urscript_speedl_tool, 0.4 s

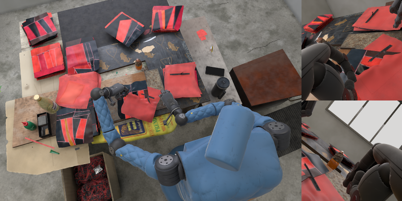R 40 1197 492, -29 76 58, -35 -65 67, 0, tips 24 43 81, 23 46 123, 6 44 75, -13 40 67. L -188 1177 483, 23 97 -9, -54 5 -84, 0, tips 17 -41 106, 24 -50 109, 6 -45 64, -13 -42 57. Camera 1267, -2 93 36, 100 2 0

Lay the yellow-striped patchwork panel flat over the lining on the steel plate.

speedl(in_tool([-0.173, 0.003, -0.082, 0.03, 0.06, -0.07]), a=5) # right
rq_move(255) # right
set_thumb([0.000, 0.000, 0.000]) # right
set_index([0.000, 0.000, 0.000]) # right
set_middle([0.000, 0.000, 0.000]) # right
set_ring([0.000, 0.000, 0.000]) # right
speedl(in_tool([-0.001, 0.210, -0.089, 0.38, -0.25, -0.32]), a=5) # left
rq_move(255) # left
set_thumb([-0.001, 0.014, 0.007]) # left
set_index([0.002, -0.015, 0.010]) # left
set_middle([0.000, 0.003, 0.008]) # left
set_ring([0.000, 0.002, 0.004]) # left
